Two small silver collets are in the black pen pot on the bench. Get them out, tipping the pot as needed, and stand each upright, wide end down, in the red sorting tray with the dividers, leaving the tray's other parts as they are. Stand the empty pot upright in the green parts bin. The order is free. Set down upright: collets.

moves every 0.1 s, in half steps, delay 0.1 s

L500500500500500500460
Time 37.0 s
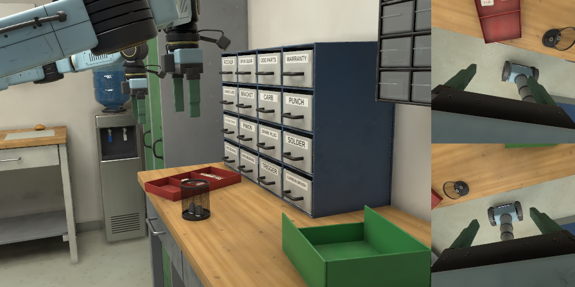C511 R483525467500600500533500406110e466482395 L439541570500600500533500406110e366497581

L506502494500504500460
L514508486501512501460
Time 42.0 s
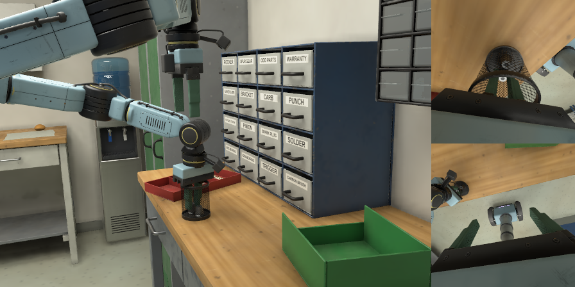C511 R483525467500600500533500406110e466482395 L480599531492599509425500434019e416523544

L501478499
L504452496
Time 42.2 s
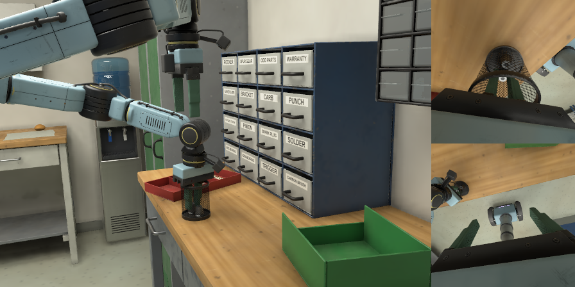C511 R483525467500600500533500406110e466482395 L480599531492599509425500434019e416523544

L506428494e504456510
L507418493
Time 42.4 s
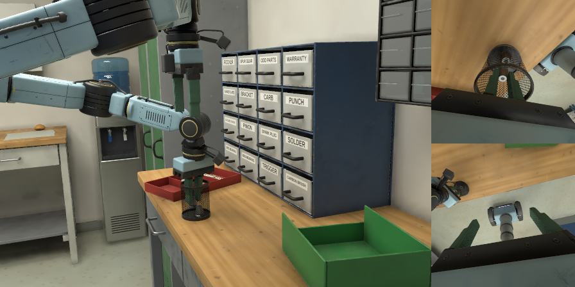C511 R483525467500600500533500406110e466482395 L481592531492599509425500434019e416521545

L508410491
L504412496
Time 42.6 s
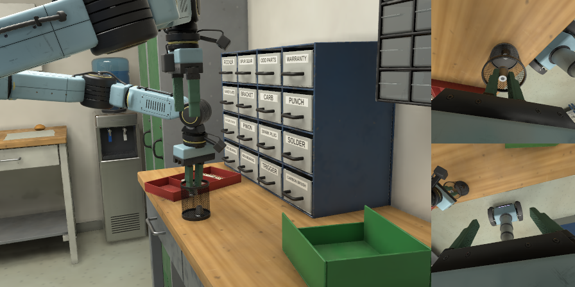C511 R483525467500600500533500406110e466482395 L481583530492599509425500434019e416515546

L493422524
L478440554
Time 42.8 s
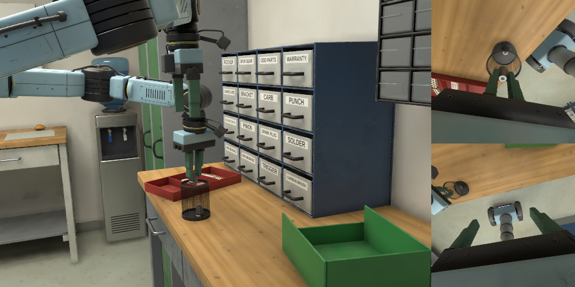C511 R483525467500600500533500406110e466482395 L482573530492599509425500434019e416511547

L465468581500500500500
L458494594e452488557
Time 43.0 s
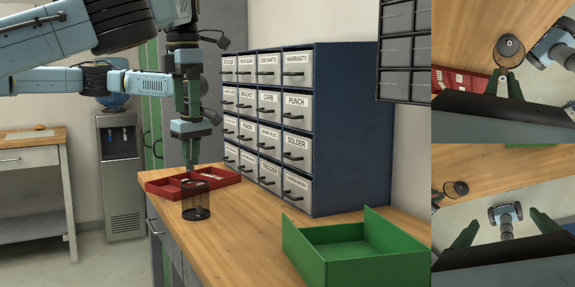C511 R483525467500600500533500406110e466482395 L479568537492599509425500434019e413508552

L457506598
L457506598
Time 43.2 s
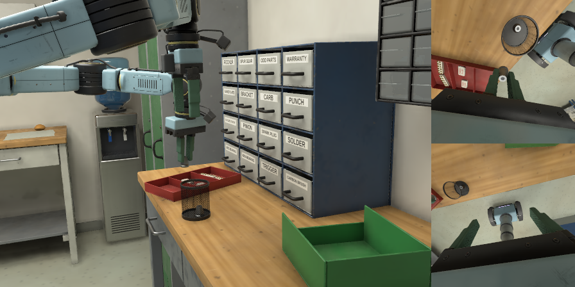C511 R483525467500600500533500406110e466482395 L474568547492599509425500434019e408506558

L455506599
L455504599
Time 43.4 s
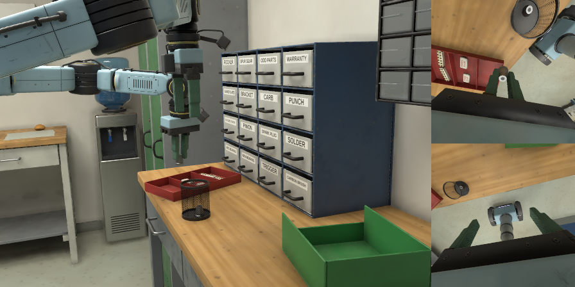C511 R483525467500600500533500406110e466482395 L469568558492599509425500434019e402506563

L455506599
L457512598e458498528
